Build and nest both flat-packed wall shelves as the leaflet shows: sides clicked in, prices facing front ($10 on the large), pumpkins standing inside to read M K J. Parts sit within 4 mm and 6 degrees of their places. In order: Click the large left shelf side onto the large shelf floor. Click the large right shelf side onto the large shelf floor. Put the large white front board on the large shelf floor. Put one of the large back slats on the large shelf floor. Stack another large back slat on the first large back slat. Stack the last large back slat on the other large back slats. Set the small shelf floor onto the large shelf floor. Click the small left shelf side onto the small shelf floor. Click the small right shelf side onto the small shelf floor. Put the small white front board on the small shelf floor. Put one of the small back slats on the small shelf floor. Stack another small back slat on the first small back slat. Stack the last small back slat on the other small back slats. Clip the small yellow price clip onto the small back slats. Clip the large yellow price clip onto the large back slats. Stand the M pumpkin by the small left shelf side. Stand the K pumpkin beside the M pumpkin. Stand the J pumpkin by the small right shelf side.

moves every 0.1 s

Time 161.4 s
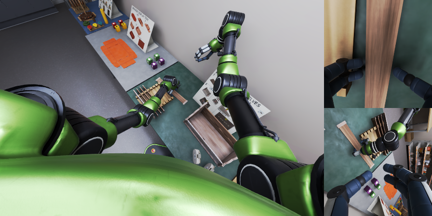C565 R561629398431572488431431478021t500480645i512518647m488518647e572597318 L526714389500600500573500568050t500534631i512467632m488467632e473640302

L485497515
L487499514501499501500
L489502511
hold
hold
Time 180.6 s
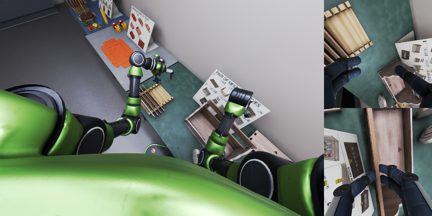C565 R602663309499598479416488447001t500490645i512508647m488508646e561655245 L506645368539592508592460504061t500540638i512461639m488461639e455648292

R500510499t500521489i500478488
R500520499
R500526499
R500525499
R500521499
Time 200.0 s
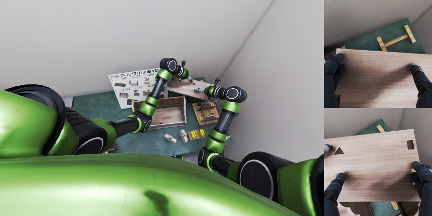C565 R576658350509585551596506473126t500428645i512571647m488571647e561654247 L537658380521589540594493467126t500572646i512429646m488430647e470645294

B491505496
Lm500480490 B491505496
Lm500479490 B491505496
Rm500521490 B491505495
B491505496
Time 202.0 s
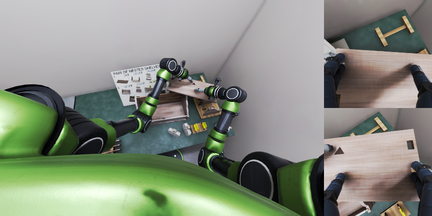C565 R576658350509585551596506473126t500428645i512571647m488571647e561654246 L537658380521589540594493467126t500572646i512429647m488429647e470645294

Lm500479489 B491505496
Rm500522489 B491505496
Li500501500 B491505496
B491505496
B491505496
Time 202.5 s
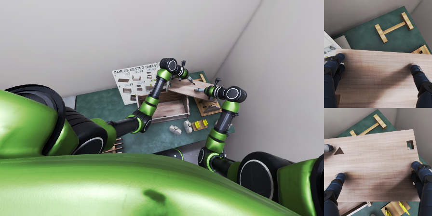C565 R576658350509585551596506473126t500428645i512571647m488571647e561654247 L537658380521589540594493467126t500572646i512429647m488429647e470645294

Rm500522488 B492505496
B493505496
B493504497
B494503497
Rm500522489 B495502498
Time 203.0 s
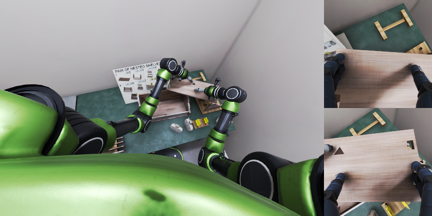C565 R576658350509585551596506473126t500428645i512571647m488571646e562654247 L537658380521589540594493467126t500572646i512429647m488429647e470645294

B496502498
hold
hold
B499501500
B498501499
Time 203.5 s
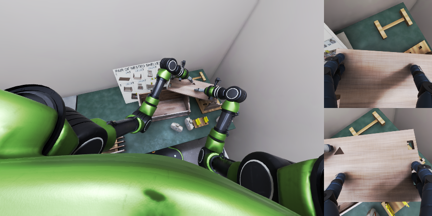C565 R576658351509585551596506473126t500428645i512571647m488571646e561654247 L537658380521589540594493467126t500572646i512429647m488429647e470645294

Rm500522490 B497502498
Lm500478489 B496503498
Rm500522490 B494503498
Li500500501 B493503497
B493504496
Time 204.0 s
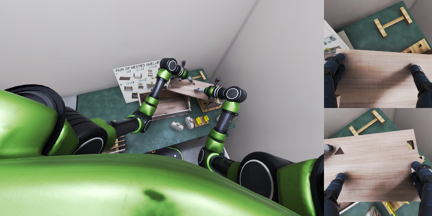C565 R576658350509585551596506473126t500428645i512571647m488571647e561654246 L537658380521589540594493467126t500572646i512429647m488429647e470645294

B492505496
B491505496
Li500501500 B491505496
B491505496
Li500501499 B491506496
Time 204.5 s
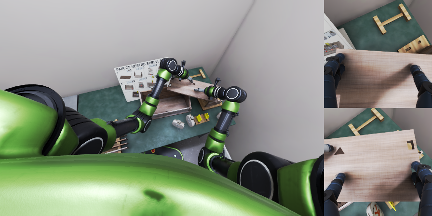C565 R576658350509585551596506473126t500428645i512571647m488571647e561654247 L537658380521589540594493467126t500572646i512429647m488429647e470645294

B491505496
B492505496
B492504496
Li500499500 B493504496
B494504497
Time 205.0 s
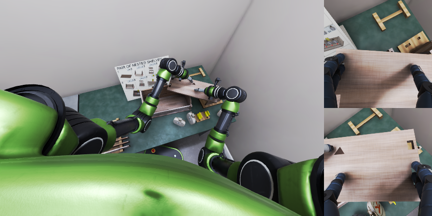C565 R576658350509585551596506473126t500428645i512571647m488571647e561654247 L537658380521589540594493467126t500572646i512430646m488429647e470645294

B495503498
B496502499
B498501499
hold
B499501499
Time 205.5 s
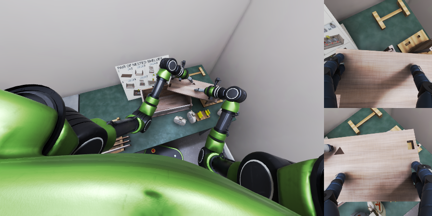C565 R576658351509585551596506473126t500428645i512571647m488571647e562654247 L537658380521589540594493467126t500572646i512429646m488429647e470645295

hold
B497502499
B496502498
B494503497
Rm500522488 B494503497
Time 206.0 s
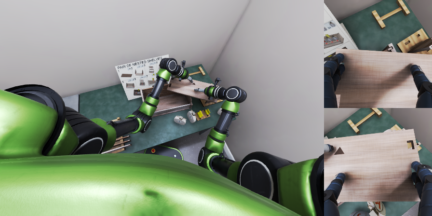C565 R575658350509585551596506473126t500428645i512571647m488571647e561654246 L537658380521589540594493467126t500572646i512429646m488429647e470645294

B493504497
Lm500478489 B492505497
B491505496
Rm500522489 B491505496
B491505496
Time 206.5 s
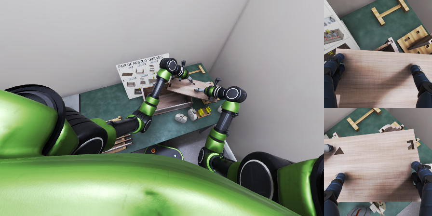C565 R576658350509585551596506473126t500428645i512571647m488571646e561654246 L537658380521589540594493467126t500572646i512429646m488429646e470645294

B491505496
B491505495
B491505496
B492505496
B493504497
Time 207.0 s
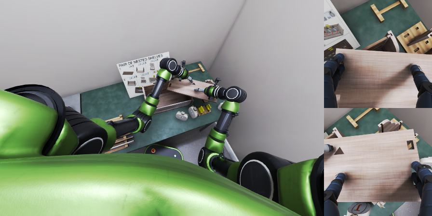C565 R576658351509585551596506473126t500428645i512571647m488571646e561654247 L537658380521589540594493467126t500572646i512429646m488429646e470645295

B494504497
B495503498
B496502498
Rm500523489 B497501498
hold
